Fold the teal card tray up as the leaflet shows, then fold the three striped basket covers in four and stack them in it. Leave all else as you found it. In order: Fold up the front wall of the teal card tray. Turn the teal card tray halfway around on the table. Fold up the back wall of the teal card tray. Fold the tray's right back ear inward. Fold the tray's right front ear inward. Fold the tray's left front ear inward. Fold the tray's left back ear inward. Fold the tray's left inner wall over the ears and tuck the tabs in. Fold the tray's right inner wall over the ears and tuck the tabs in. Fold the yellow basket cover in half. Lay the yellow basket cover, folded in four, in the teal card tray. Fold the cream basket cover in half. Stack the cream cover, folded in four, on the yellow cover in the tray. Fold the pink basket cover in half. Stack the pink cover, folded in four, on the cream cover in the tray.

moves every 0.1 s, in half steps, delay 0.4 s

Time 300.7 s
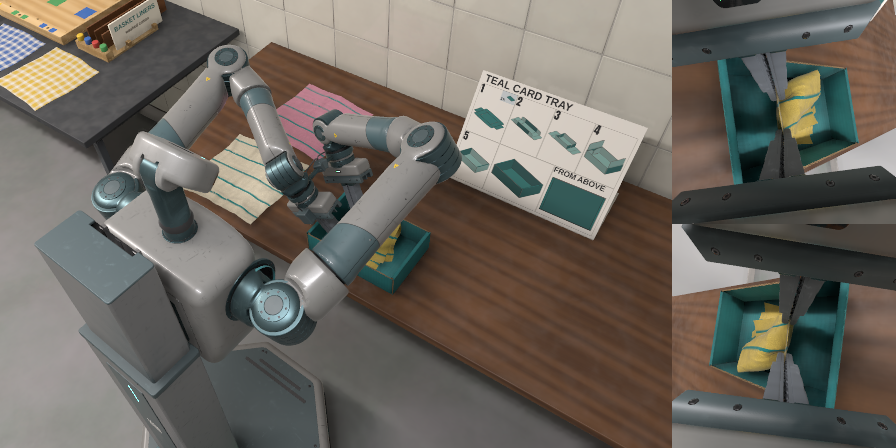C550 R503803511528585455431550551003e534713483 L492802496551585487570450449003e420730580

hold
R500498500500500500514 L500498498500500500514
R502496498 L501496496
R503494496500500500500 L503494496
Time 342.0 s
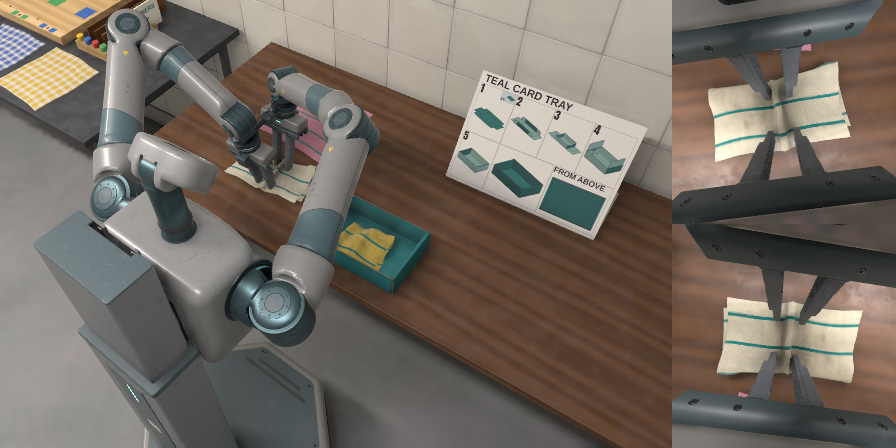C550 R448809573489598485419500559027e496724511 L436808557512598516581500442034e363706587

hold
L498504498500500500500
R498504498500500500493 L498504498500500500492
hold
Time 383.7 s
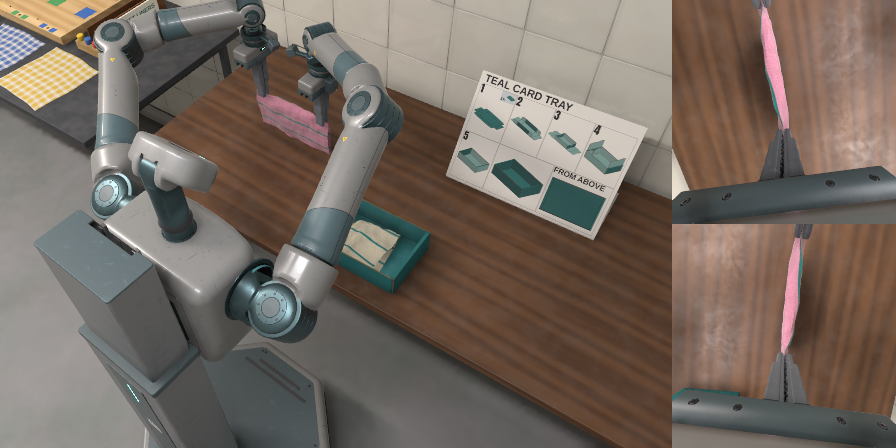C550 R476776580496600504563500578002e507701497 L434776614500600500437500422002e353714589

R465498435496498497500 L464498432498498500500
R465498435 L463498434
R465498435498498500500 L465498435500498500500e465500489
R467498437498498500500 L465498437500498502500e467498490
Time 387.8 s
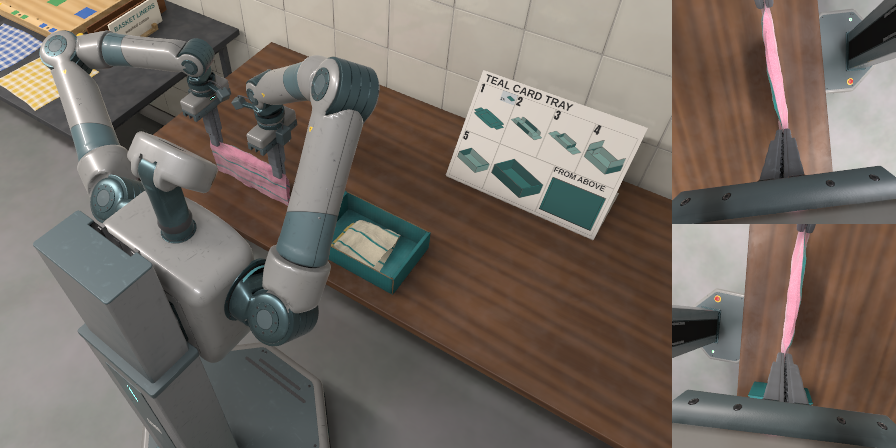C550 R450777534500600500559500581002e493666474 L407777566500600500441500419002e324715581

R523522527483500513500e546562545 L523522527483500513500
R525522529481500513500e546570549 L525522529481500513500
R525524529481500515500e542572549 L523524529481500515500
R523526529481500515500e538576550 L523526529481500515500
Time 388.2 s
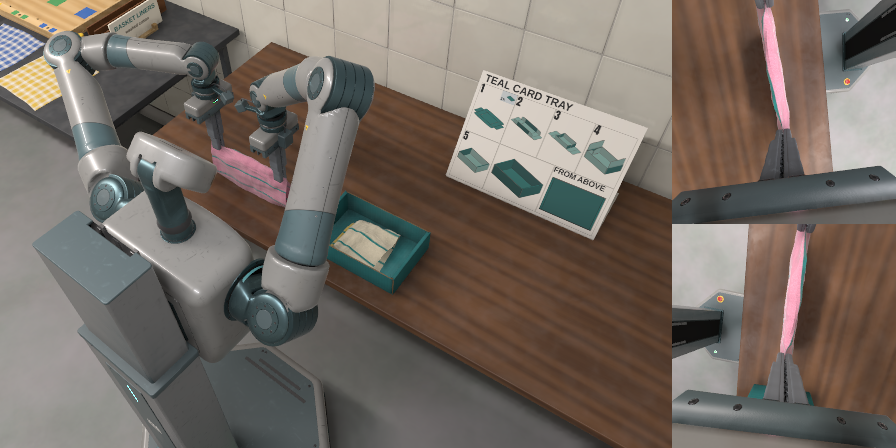C550 R450782534498600496559504581002e492668477 L407781567497600496441495419002e326717582

R523528529481500517500 L523528529481500515500
R523532529479500516500e537592552 L523530529481500515500
R523532529479500516500e531596551 L523532529481500515500
R523534529479500514500 L523532529481500517500
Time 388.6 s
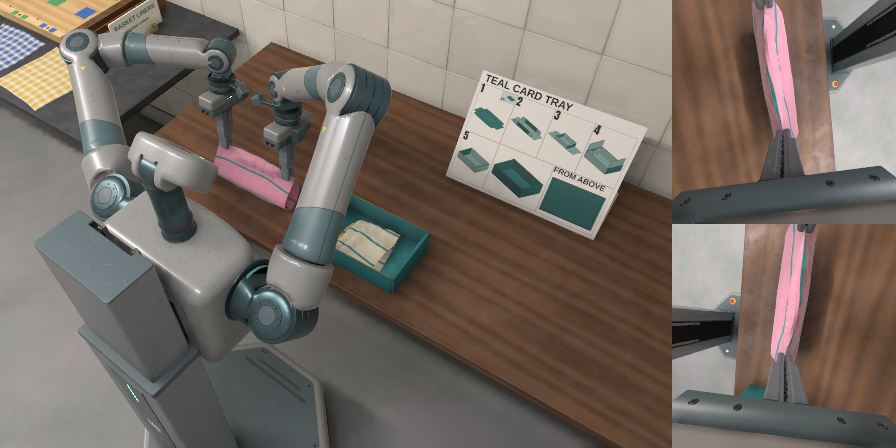C550 R455786540489598485558519579002e500679485 L411786572489598484442481421002e334718586

R522534526479500514500 L523534527479500516500
R522534526481500515500 L522532526479500514500
R522534524481500515500 L522534526481500515500
R522534524481500513500 L520534526483500513500
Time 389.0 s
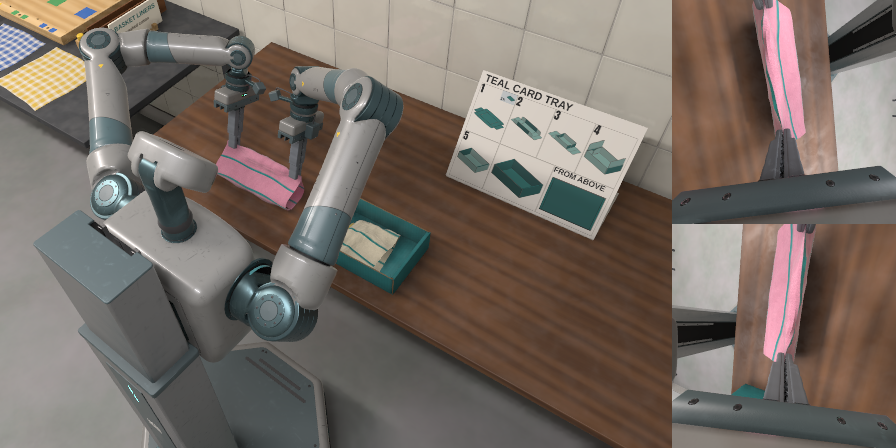C550 R459791545480594472556534576002e506694493 L415791578480594472444466424002e344720589

R522534524483500513500 L522534524483500513500
R520532524484500511500 L520530524486500512500
R520528524486500512500 L520526524486500512500
R520522524488500510500 L520522524488500510500e567522502
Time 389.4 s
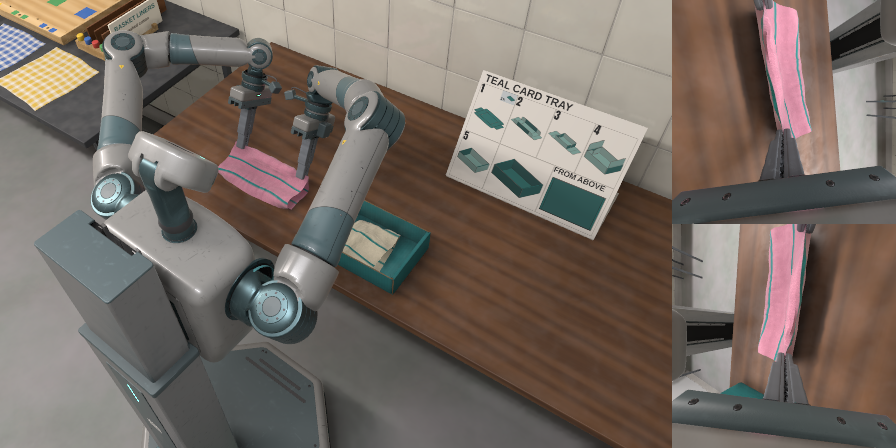C550 R462797551471587461552549571002e508709501 L419797583472587460448451430002e356725592

R518518524490500508500 L520518524490500508500e563522502
R514510515
L507504507
hold
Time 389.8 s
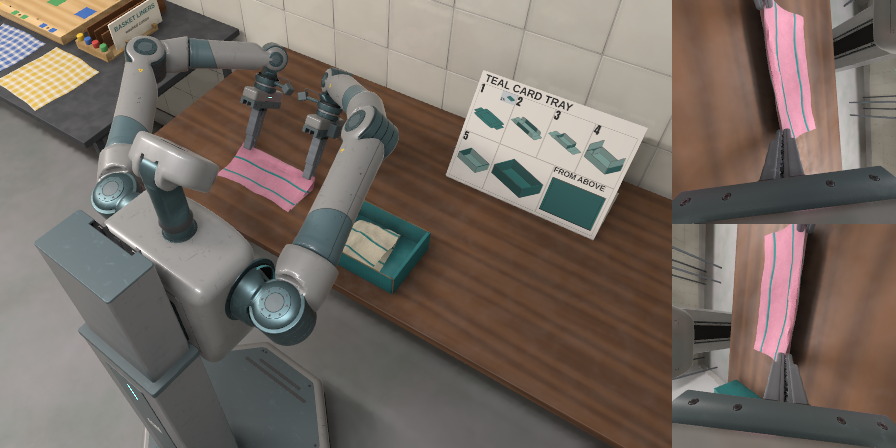C550 R466803556465580452548559565002e505724507 L423803588466581452452441435002e367730594

L501498496500500500500
hold
R500500498
hold
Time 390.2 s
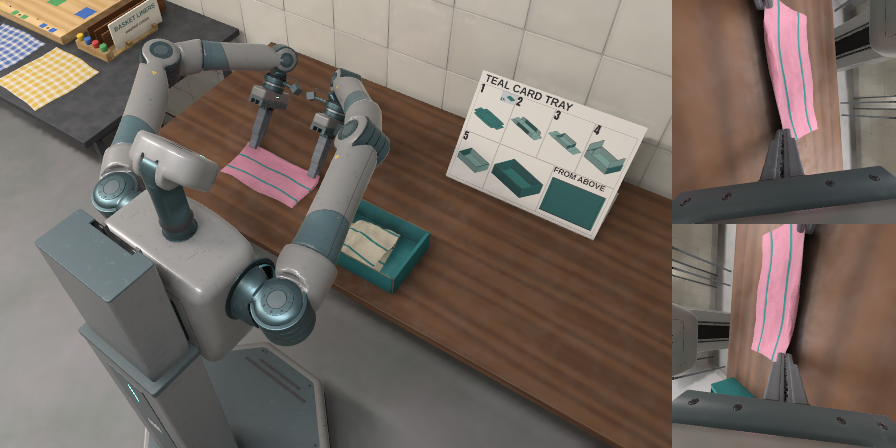C550 R469806559462577448545564562002e502732511 L425806591463577448455436438002e374733594

hold
L498496498
R499498496500500500516 L498496498500500500516
R499496496
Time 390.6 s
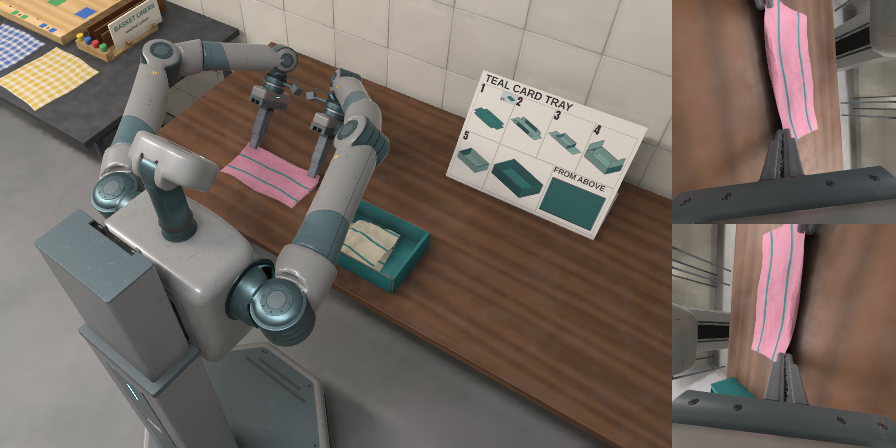C550 R469806559462577449545564562002e501732511 L425806591463577448455436438002e374733594

R497494493 L499494496
R497492493 L499492494
R498490491 L497488493
R501486496 L500486498
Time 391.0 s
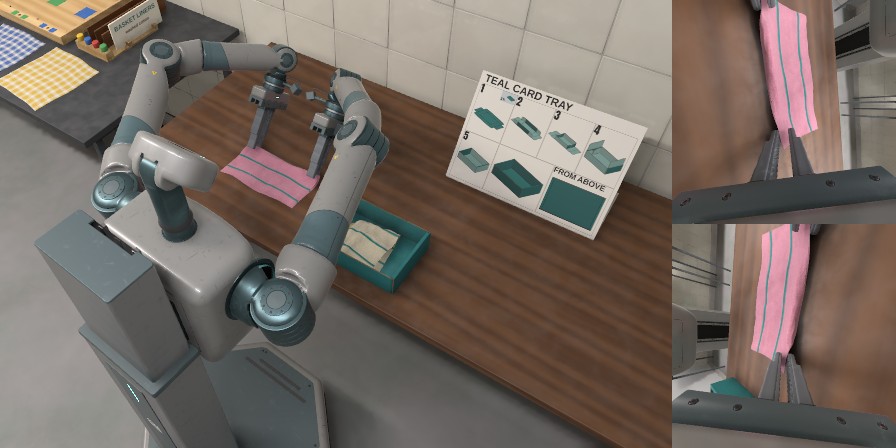C550 R469806559462577449545564562011e501733511 L425806591463577448455436438017e374733594

R506480501 L504480503
R512470512 L512470512
R518460522 L518458522
R516462521 L518462522
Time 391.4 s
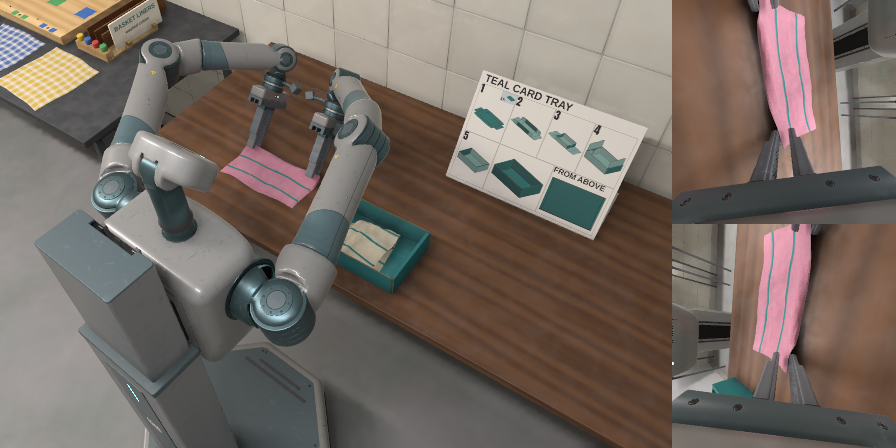C550 R468805558462577448545564562018e502732511 L425805591463577448455436438018e374732594

L510474512
R504490501
hold
hold
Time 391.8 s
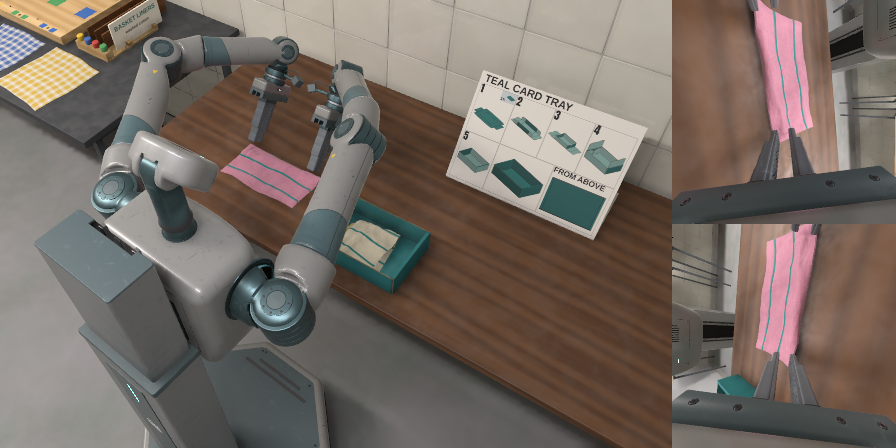C550 R470800562462577449545564562018e500732511 L427800594463577448455436438018e375731594

R501496496500498500512 L500496498502500500512
R501486496506494501500 L499488496508496500500
R501472496512488500500 L497476495515490497500
R501462496518484501500 L495466493521484496500e462464495
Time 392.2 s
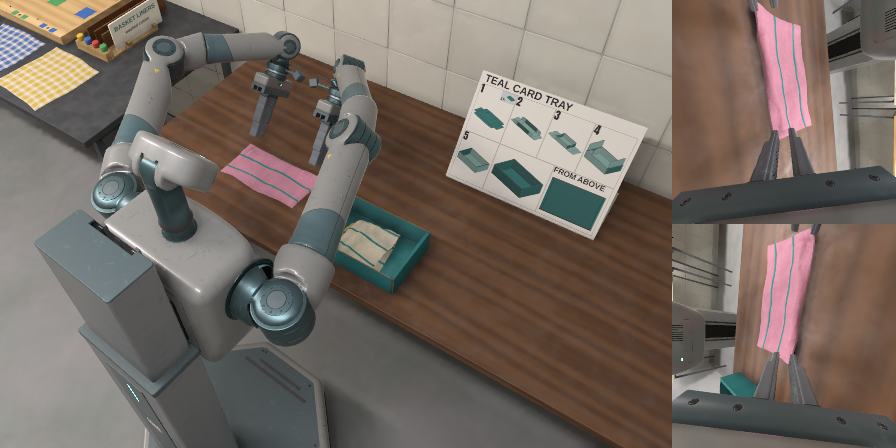C550 R471798563462577448545564562018e497733513 L428798595463577448455436438018e377730594

R501456496520480502500 L494462491523482494500e456460494
R500458498520478504500 L494462491525480495500e453458491
R502460498522478504500 L493464493525480495500
R502464498522478502500 L493466493528478493500
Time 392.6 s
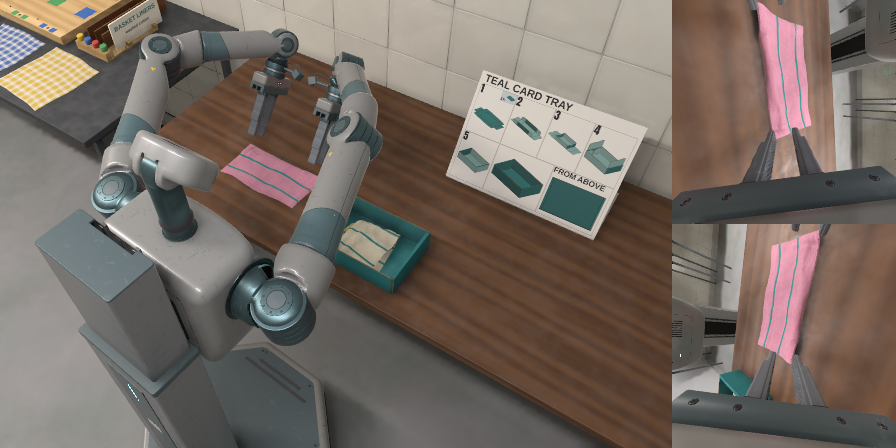C550 R472796563463578449543563565030e497730512 L428796595464579450456438435030e375728594

R502468498524476502524 L494468491528478493524
R500476498522474504500 L492472488530476493500
R500486498520472504500 L492480488530476493500
R500492500517470505500 L491488484525470495500
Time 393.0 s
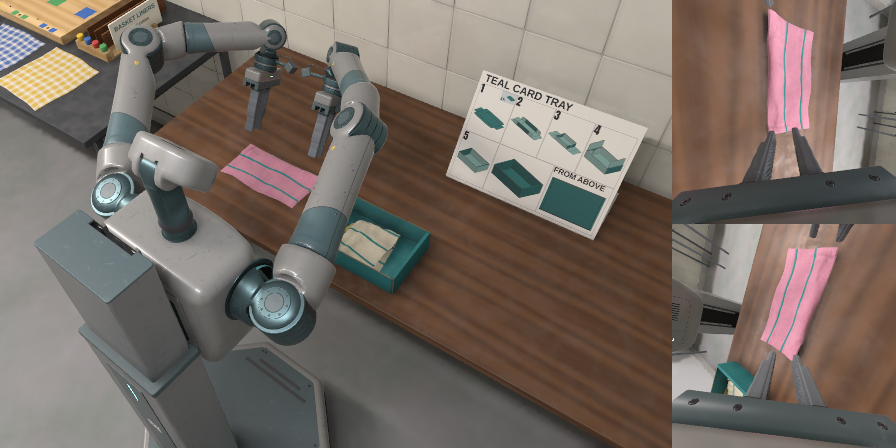C550 R472789563469584455532553578030e500721509 L426790594473588460463452420030e366721592

R500494500517468505500 L489492482519466495500
R498494500517466507500 L486494477515462495500e454486487
R498494500515464507500 L484494475515460495500
R496494499515464507500 L485492473515460495500
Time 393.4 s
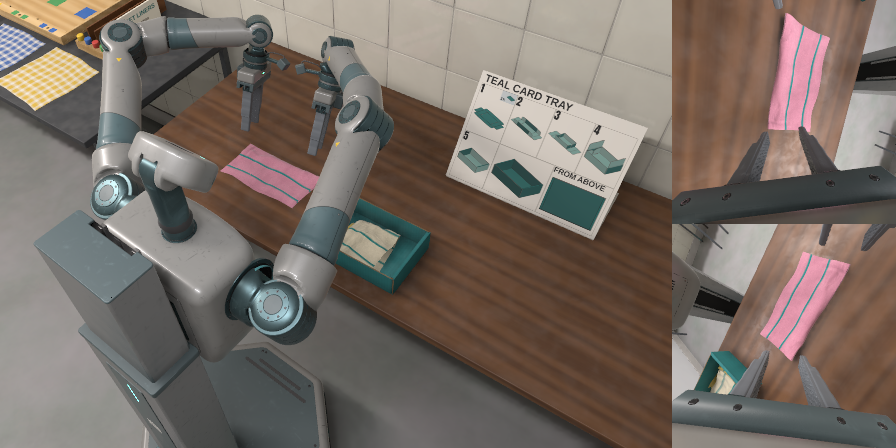C550 R472785563474589462518543588054e503714505 L425785592481595474474469408054e356715590

R496496501515464507500 L483494470515460497500
R494496501517464507500 L484496468515460497500
R493496503517464507500 L486496467515458497500
R493496503517464507500 L488496467515458495500
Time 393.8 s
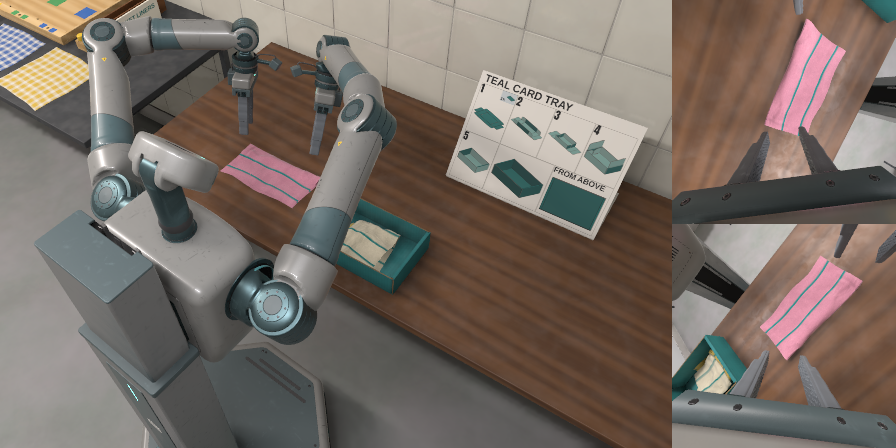C550 R472784564477591465497535594054e504712504 L423785589490598480495480402054e347712587

R491496504515464507500 L490496466515460495500
R491498504515466505500 L494496466515460495500e478486488
R487498504515466505500 L498496467515460497500e488482490
R487498504515466505500 L504496470513462496500e498480491
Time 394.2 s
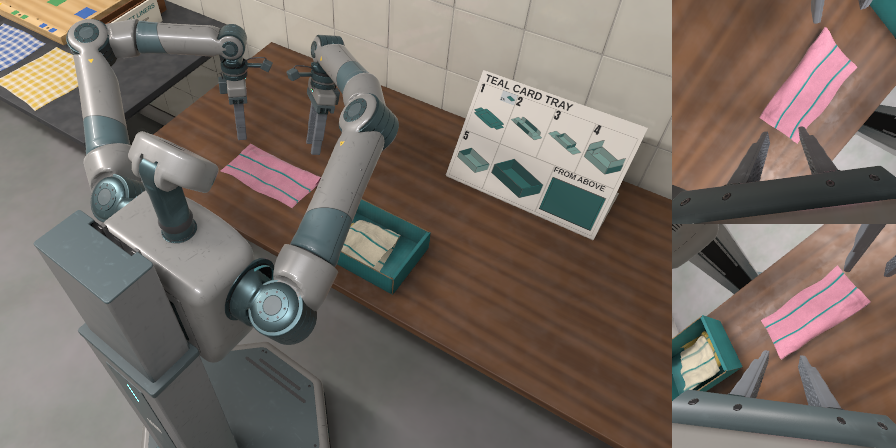C550 R470784565481593470475525593054e505711503 L420784584496599488519489403054e339711585

R485500503515466507500 L509498471513462496500
R480502508513468505500 L516500468511464494500
R472506511513468505500 L525502466512464492500
R459512515512468502500 L534508460510466490500
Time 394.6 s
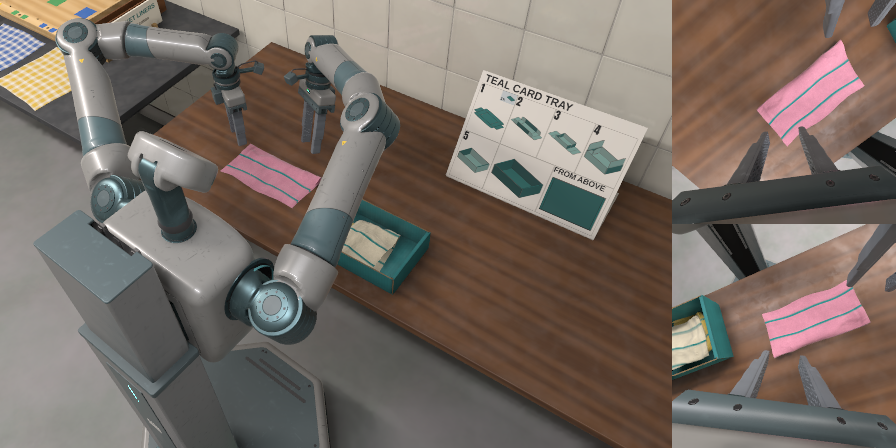C550 R469784566483595474455516588054e506710502 L419784578501600497542497409054e335709583

R446516518512470502500 L541514453510468488500
R437520521510472502500 L547520446508470487500e555474502
R435522522510474502500 L549522442508472489500e567470502
R433522522510474502500 L551524442508472489500e579470501
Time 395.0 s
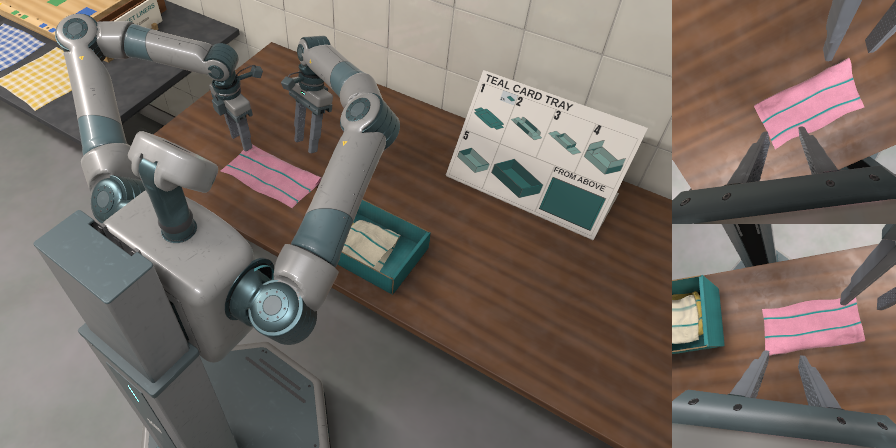C550 R465785568485597479438507578054e506710502 L422785573504600505561501421054e336705582

R439520519510476500500 L550522448506474491500e579476501
R457514512506484499500 L535514464503482493500
R479506506504492501500
R494500501
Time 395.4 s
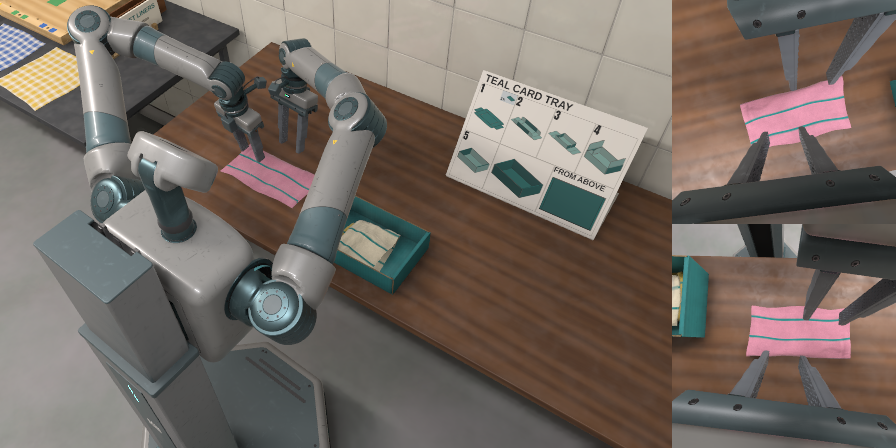C550 R456788571487598482427503568054e500712506 L429788566509599511573501432054e345700582

hold
hold
hold
hold
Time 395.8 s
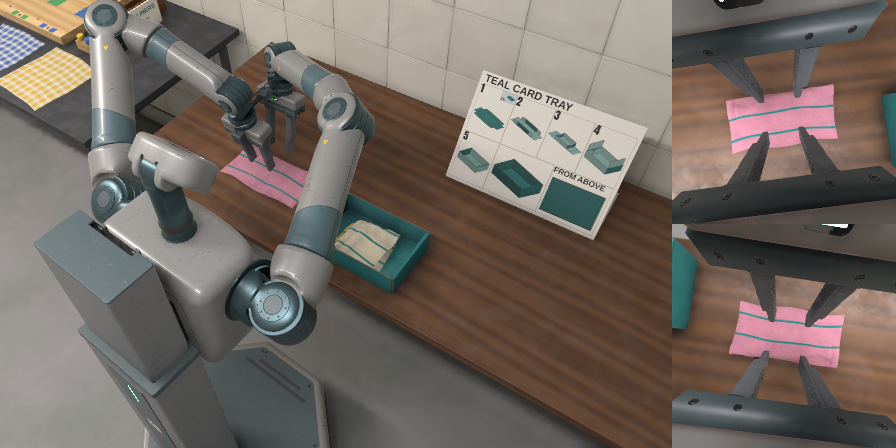C550 R447791574489598484419500559054e493715509 L436791559511598515581500441054e356697582

R500498498
hold
hold
R500498498
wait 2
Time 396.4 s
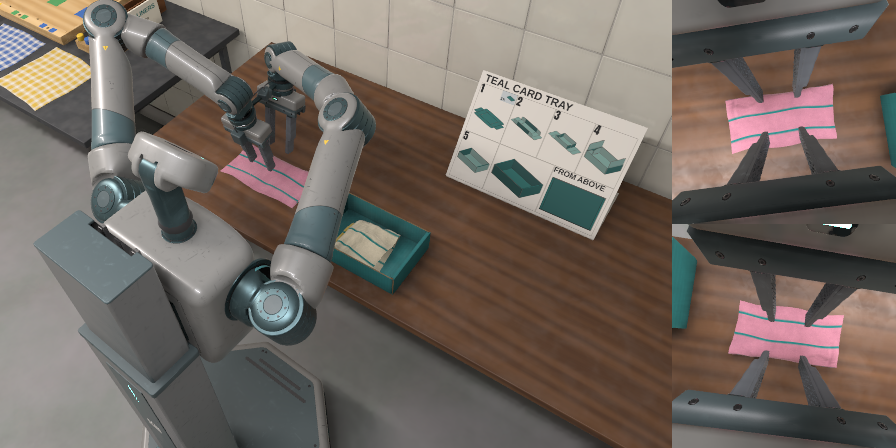C550 R447791574489598485419500559054e494715509 L436791559512598515581500441054e355697582

R496512497e493506505 L498512498
R495528495 L494528497
R491542494 L491542496
R489548494 L491548496
R489548494 L491546496
R491546494 L493542497
R493540497 L494540497
